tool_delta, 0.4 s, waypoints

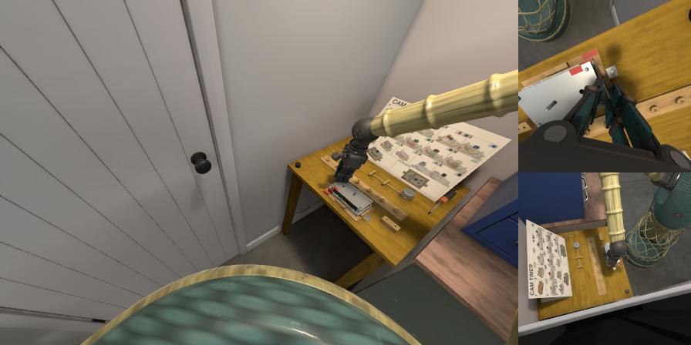R 353 543 502, -1 100 1, 13 -1 99, 15. Camera 1413, 0 72 70, 100 0 0

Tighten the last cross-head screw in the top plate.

R500500500499500504485
